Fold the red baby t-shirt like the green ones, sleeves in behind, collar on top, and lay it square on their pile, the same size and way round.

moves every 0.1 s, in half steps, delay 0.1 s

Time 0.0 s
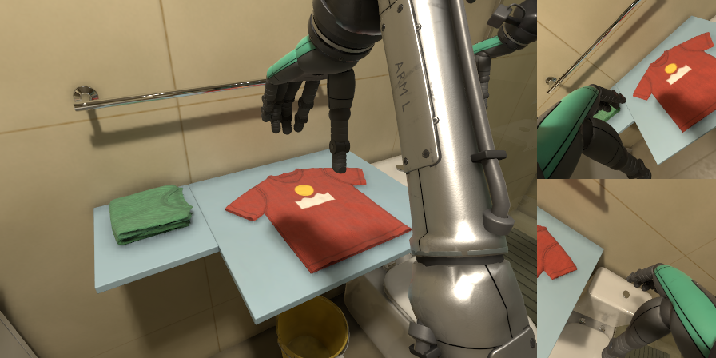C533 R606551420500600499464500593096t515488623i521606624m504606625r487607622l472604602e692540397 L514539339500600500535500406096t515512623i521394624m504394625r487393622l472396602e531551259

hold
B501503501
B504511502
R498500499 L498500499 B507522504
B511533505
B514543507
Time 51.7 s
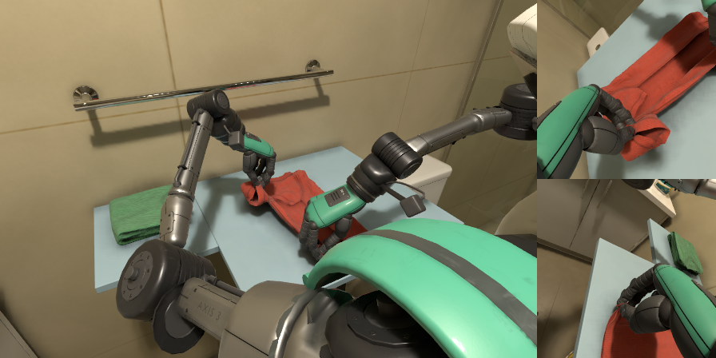C533 R525605355496600500401496486000t515549620i522556625m504557625r487551622l472553609e627551396 L493595402492600503410494456000t515454622i521443626m504446624r487450622l473447609e467578317

R509496505499500504500 L527496514495500509500
R509498505499500504500 L527498514495500509500
R509498505498500506500 L529500516495500509500
R511498505498500506500 L529500516495500509500
R513498506498500506500 L531500515495500511500
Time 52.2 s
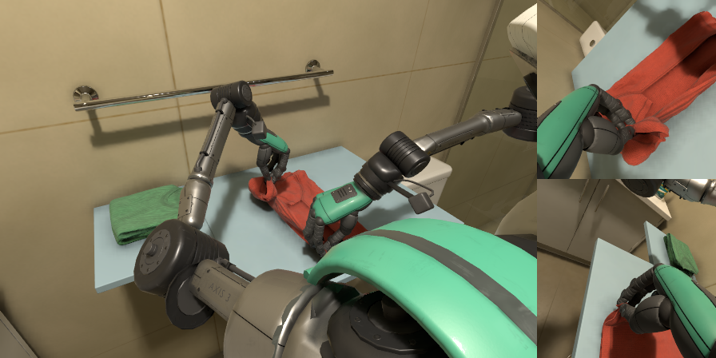C533 R527604356492600499401492486000t515549620i522556625m504557625r487551622l472553609e633552395 L500595405484599499411485457000t515454622i521443626m504446624r487450622l473447609e471575323

R511500505496500507500 L529500514495500511500
R512500503496500507500 L527500514497500510500
R511500505498500506500 L527500514497500510500
R509500505498500506500 L527504514495500509500
R509502505496500505500 L525508513495500509500
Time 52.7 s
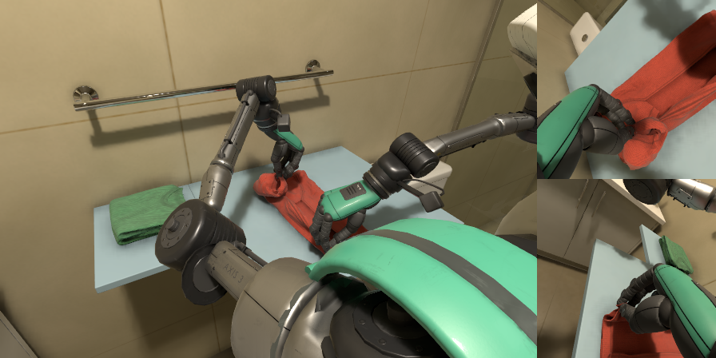C533 R529604358486599497402486487000t515549620i522556625m504557625r487551622l472553609e639553393 L507595409475597495413475458000t515454622i521443626m504446625r487450622l473447609e477572329

R509504505496500505500 L525514515495500509500
R509506505498500506500 L525518515495500509500
R510508503498502508500 L523520513495500509500
R509508505498502508500 L522520510497500510500
R507506504498502506500 L518520509498502508500
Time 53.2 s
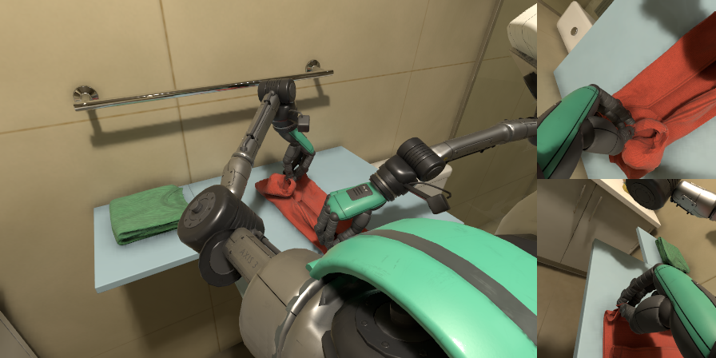C533 R532606359480598494403480488000t515549620i522556625m504557625r487551622l472553609e645556391 L512600412467594491415466459000t515454622i521443626m504446625r487450622l473447609e483570334

R506506502499502504500 L516520509498502508500
R506508502499502504500 L514518508498500506500
R508508502499502504500 L512518508498500506500
R508508502501502504500 L513518506496500505500
R506508502499502504500 L511516505
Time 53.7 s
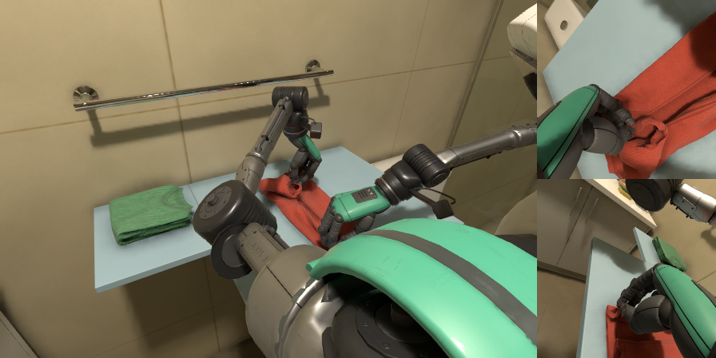C533 R533608360476597494403476490000t515549620i522556625m504557625r487551622l472553609e648557390 L516605415461592489417460460000t515453622i521443626m504446625r487450622l473447609e488570337

R503506503 L507512504499500504500
R502504501499500502500 L506508502
hold
hold
L498500499
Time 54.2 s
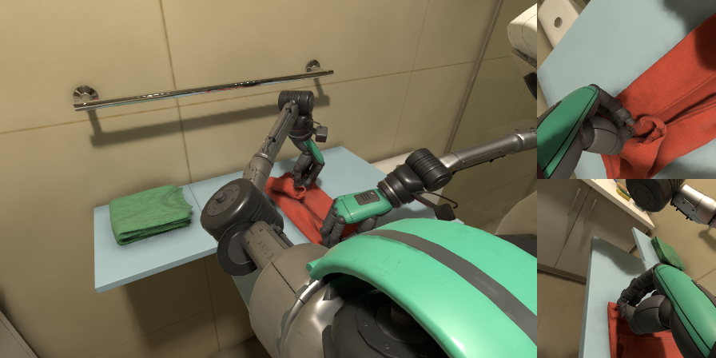C533 R534609360475597494404475490000t515549620i522556625m504557625r487551622l472553609e650558389 L517607415460591489418459460000t515453622i521443626m504446625r487450622l473447609e489570338

hold
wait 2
L502498501t506468480i498524489
Lt503482491i499516494m500505497r500497500l500497500
L506498502t501502500i499504498m500499499r500493500l500495500
L506500502t500511503i499499500m500497501r500493500l499493500
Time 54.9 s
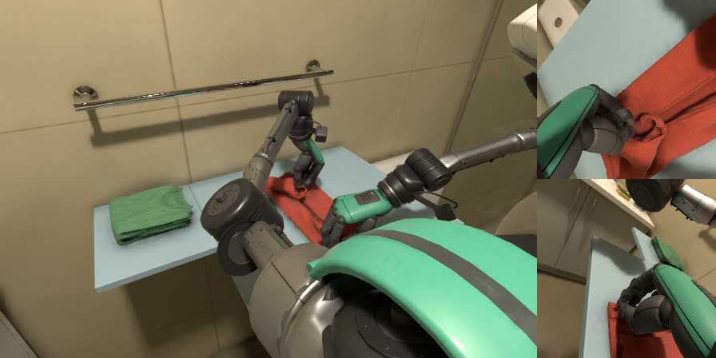C533 R534609360475597494404475490000t515549620i522556625m504557625r487551622l472553609e650558389 L517607415460591489418459460000t515453622i522443626m504446625r487448622l473446609e489570338

L507500504t500517503i499495500m500492501r500491500l500491500
L509500505t500514503i500497500m500495501r500497500l500496500
L511498505t500510501i500493500m500493500r500493500l500493500
L511498505t500501500i500498500m500499500r500498500l500498500
L509498505500498500500t500502500i500496500m500496500r500495500l500495500
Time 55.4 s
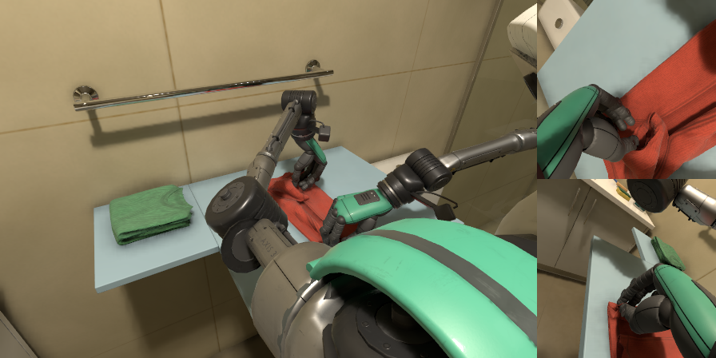C533 R534609360475597494404475490000t515549620i522556625m504557625r487551622l472553609e650558389 L519607416460591489418459460018t515470625i521438625m504437625r487438622l472436609e491570339

L509500505
L511498505t500502500
L515496506
L514494508
L514494508
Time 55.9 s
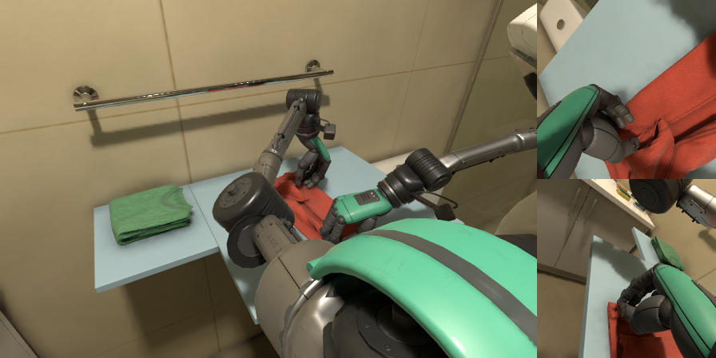C533 R534609360475597494404475490000t515549620i522556625m504557625r487551622l472553609e650558389 L522606418460591488418459460022t515472625i521435625m504434626r487434622l472433609e494568340

L516492509e512482508
L515492506e507480506
L513488506e507480506
L509488505t500501500i500499500r500499500l500499500e505484505
L506482502501500496500
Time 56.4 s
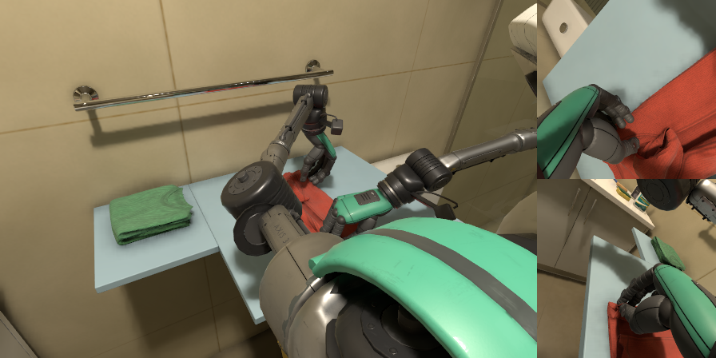C533 R534609360475597494404475490000t515549620i522556625m504557625r487551622l472553609e650558389 L526604420460591488418459460022t515472625i521435625m504434626r487434622l472433609e497564342

L502478499502500494500t500502500i500498500m500498500r500498500l500498500
L499470496505500491500i500498500r500498500l500498500
L501464496506500487500t500502500m500498500l500498500
L499464496506500485500t500502500i500498500m500498500r500498500l500497500
L501466496506500487500l500498500
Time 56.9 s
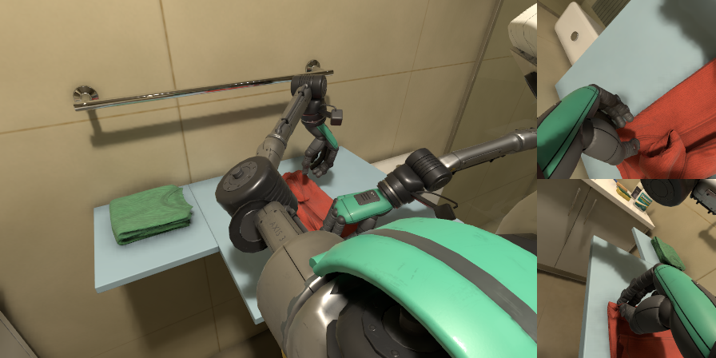C533 R534609360475597494404475490000t515549620i522556625m504557625r487551622l472553609e650558389 L527597420467594491415467458027t515474625i521433625m504432626r487432622l472430609e493563341

L501474496505500491500t500502500i500498500m500498500r500498500l500498500
L501482498504500493500
L501490498
hold
hold
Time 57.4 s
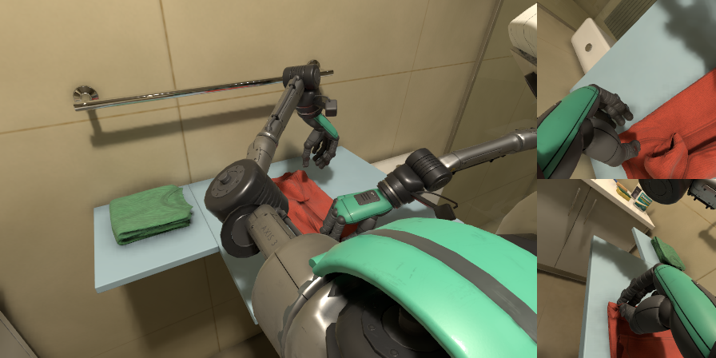C533 R534609360475597494404475490000t515549620i522556625m504557625r487551622l472553609e650558389 L527592419474596495413474457031t514476625i521430625m504430626r487430622l472428609e491564340

hold
L492500498t501499500i500502500m500502500r500502500l500502500
L483500493498500499500t501496500i500503500m500503500r500503500l500503500
L470502488497500497500t501495499m500502499r500505500l500505500
L459504484497498497500t501483496i499508498m500504498r500506500l500506500
L451504482495498496500t500496500i500505500m500505500
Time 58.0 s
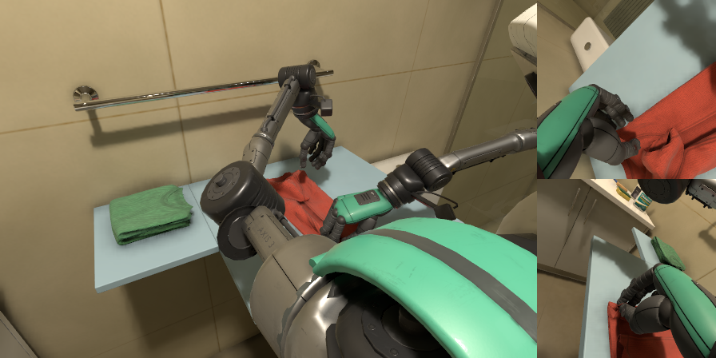C533 R534609360475597494404475490000t515549620i522556625m504557625r487551622l472553609e650558389 L523593418475597493413474458024t515472624i521433625m504433625r487434622l472432609e487565338

L448506479494498498500t499497501i500504500m500507501r500506500l501506500
L450506480494500498500i500502501r500506500l501506500
L453506483496500499500t500498501i500504500m500505500r500506500l500506500
L463508485t500496500i500505500m500504500l500503500
L470512488498498499500t501494498i500503499m500502499
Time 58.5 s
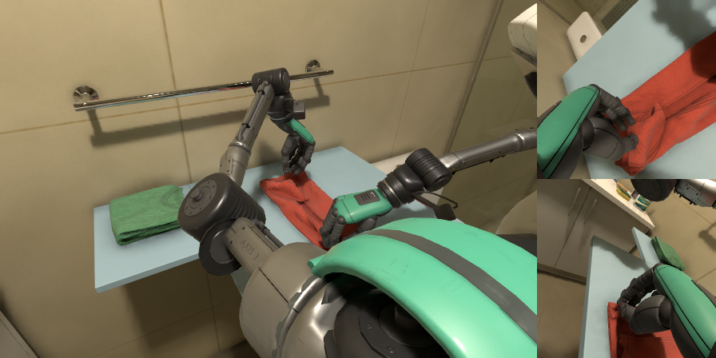C533 R534609360475597494404475490000t515549620i522556625m504557625r487551622l472553609e650558389 L510594413476597489413474458010t515466625i521440625m504441625r487442622l472441609e481567334

L476518489498500501500t502484494i500508497m500505498
L479522492497500503500t500497499i500501499m500501499e488502490
L483526493496500505500t500493498i500504499m500503499
L487526496498500506500t500494498i500504499
L492524498498500506500t501486494i499508497m500504498
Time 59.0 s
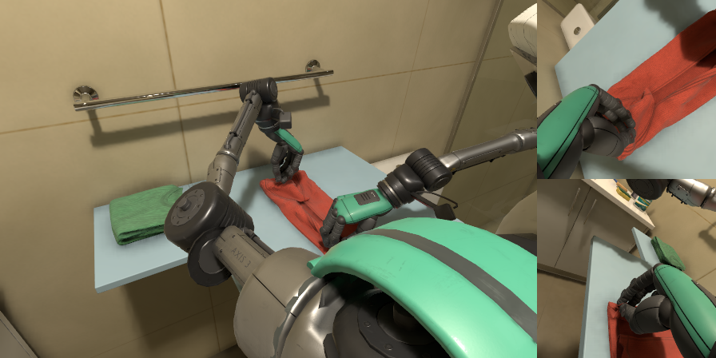C533 R534609360475597494404475490000t515549620i522556625m504557625r487551622l472553609e650558389 L504600410474596487414471458000t516456622i521445624m504446624r487444622l472441609e478569331

L498522499496500505500t502489495m500503499
L506520502496500507500t500508503i500497501m500497502
L510518503496500507500t500506503i500499501m500497502r500504500l500505500
L511514505498500508500t501499500i500502499m500499500
L513512506498500508500t500504501i500500501m500499500r500499500l500499500
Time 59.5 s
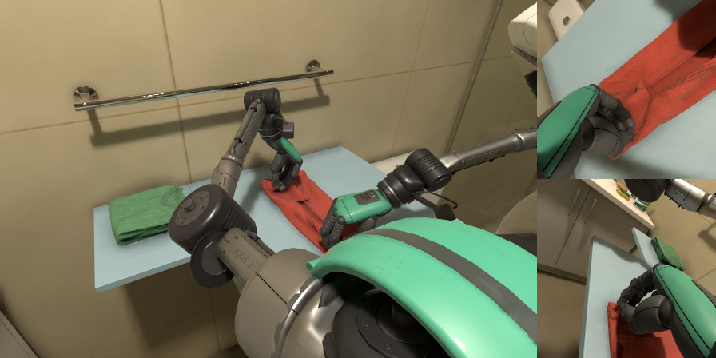C533 R534609360475597494404475490000t515549620i522556625m504557625r487551622l472553609e650558389 L505605411469594484416465459000t515459623i521444625m504444625r487445622l472443610e480569333

L515508506498500506500t500504501
L513504506
L515502506499500502500
L517502507499500502500
L518500509499500502500
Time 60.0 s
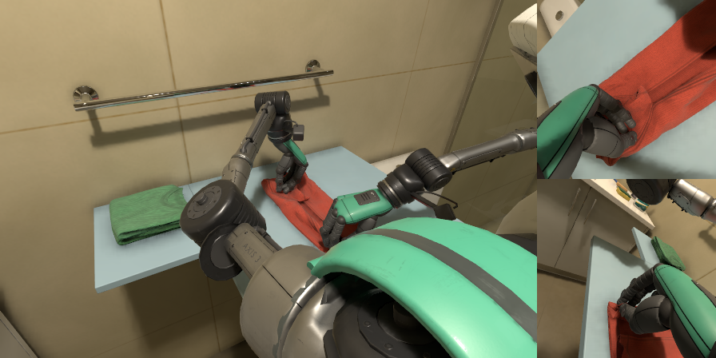C533 R534609360475597494404475490000t515549620i522556625m504557625r487551622l472553609e650558389 L508607412465592483417461459004t515462624i521444626m504444625r487443622l472441610e484569335

L518500509499500502500
L518500509499500502500
L518502509499500502500
L518500509
L516500509
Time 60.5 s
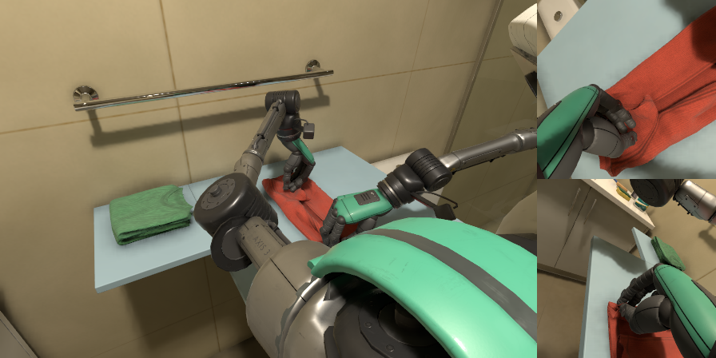C533 R534609360475597494404475490000t515549620i522556625m504557625r487551622l472553609e650558389 L513607415464591482418460460004t515462624i521444626m504444625r487443622l472441610e488567338

L518500509
L518500509
L521500508
L520500510
L520500510
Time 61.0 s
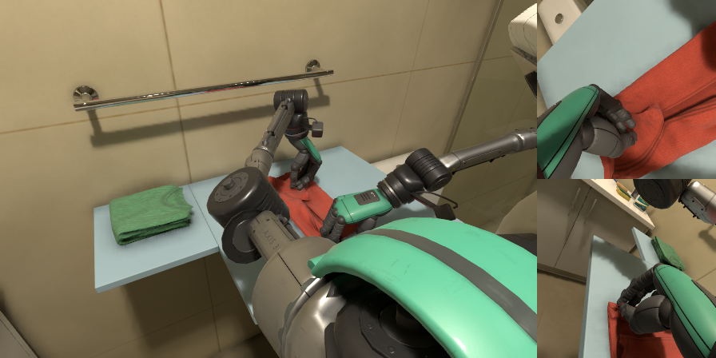C533 R534609360475597494404475490000t515549620i522556625m504557625r487551622l472553609e650558389 L517608417464591482418460460004t515462624i521444626m504444625r487443622l472441610e493566340

L518500509
L517500507
L515500506e510484509
L511500505e504482507
L507498504500500500500
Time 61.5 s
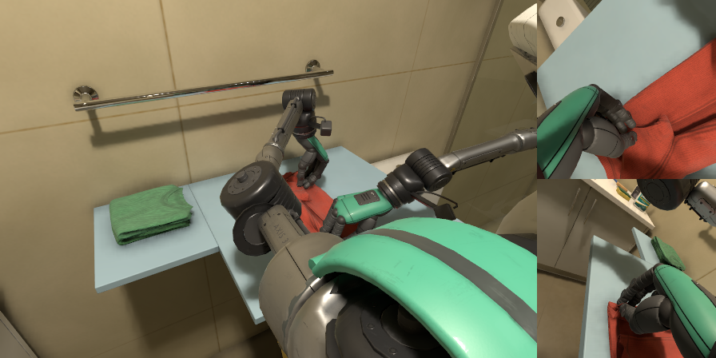C533 R534609360475597494404475490000t515549620i522556625m504557625r487551622l472553609e650558389 L522608420463591482418459460004t515462624i521444626m504444625r487443622l472441610e496563342

hold
hold
hold
R500498500501500498500t506531480 L504500501
Rt504522488i498482492m500491496r500502500l500501500 L506500502e503490505
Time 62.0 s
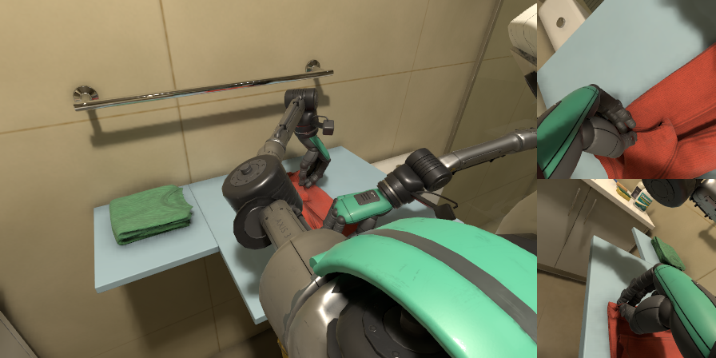C533 R534609360476597494404475490000t515549620i522556625m504557625r487551622l472553609e650558389 L522608420464591482418459460004t515462624i521444626m504444625r487443622l472441610e497563342

R498498499501500496500t502503499i499493497m500497499r500505500l500505500 L509500505e507486506
R498498499502500492500t501488503i500501499m500501500r500507500l500506500 L511498505e509486505
R499496498503500490500t501481504i500506500m500505500r500509500l500508500 L512500503e509490507
R498496499503500490500t501484504i500502500m500502500r500504500l500504500 L508498502e505490505
R499496498501498488500t500486502i500507501m500506501r500507500l500507500 L504494501e499492502
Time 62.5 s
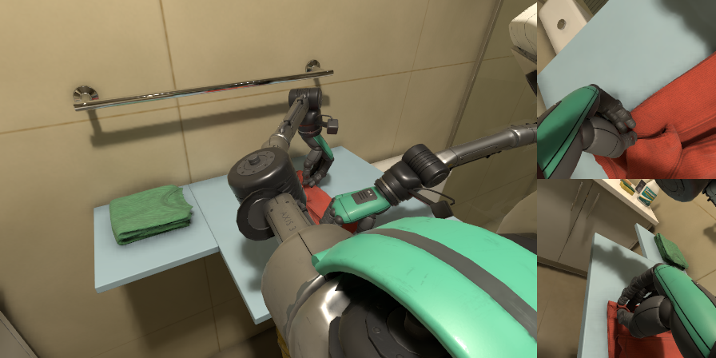C533 R534608360482598496402482489012t515533624i521561625m504561625r487560622l472561609e646556391 L525608421463591482418459460004t515462624i521444626m504444625r487443622l472441610e498560343

R498496499501498488500t500496500i500502500m500502500r500503500l501504500 L502486499501502496500e492488498
R498496499503498488500t500496500i500505500m500505500r500506500l501507500 L499478496502502494500e484484498
R496498499503500488500t500499500 L499468496504500495500e479480494
R498500499504500487500m500503500l500503500 L500464494504498493500e475484493
R498498499504498487500 L500462494505500491500
